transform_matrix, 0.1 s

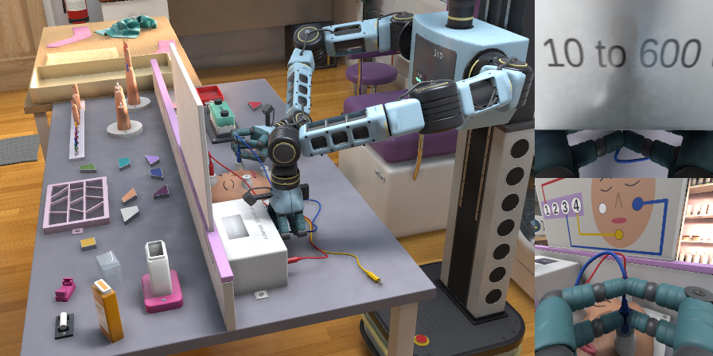R 640 -16 910, 90 44 4, 44 -90 1, 0, tips 19 -3 108, 19 7 109, -19 10 107, -19 -8 107. L 603 275 823, 0 0 -100, -4 -100 0, 1, tips 19 10 106, 19 -8 106, -19 -5 109, -19 5 109. Base. Camera 937 1320 1561, -24 -85 -47, -96 29 -4
right matrix: -0.036 0.441 0.897 0.640 -0.008 -0.897 0.441 -0.016 0.999 0.009 0.036 0.910; gripper: 0.000; thumb: 0.019 -0.003 0.108; index: 0.019 0.007 0.109; middle: -0.019 0.010 0.107; ring: -0.019 -0.008 0.107
left matrix: 0.999 -0.038 0.001 0.603 -0.038 -0.999 0.000 0.275 0.001 0.000 -1.000 0.823; gripper: 0.001; thumb: 0.019 0.010 0.106; index: 0.019 -0.008 0.106; middle: -0.019 -0.005 0.109; ring: -0.019 0.005 0.109
base: 0.000 0.000 0.000

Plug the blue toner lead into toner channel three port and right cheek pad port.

right matrix: -0.027 0.444 0.896 0.640 -0.008 -0.896 0.443 -0.016 1.000 0.005 0.028 0.903; thumb: 0.019 0.011 0.094; index: 0.019 -0.016 0.083; middle: -0.019 -0.011 0.086; ring: -0.019 0.011 0.087
left matrix: 0.999 -0.037 0.001 0.608 -0.037 -0.999 0.001 0.275 0.001 -0.001 -1.000 0.824; gripper: 0.000; thumb: 0.019 -0.003 0.095; index: 0.019 0.010 0.088; middle: -0.019 0.016 0.084; ring: -0.019 -0.017 0.084
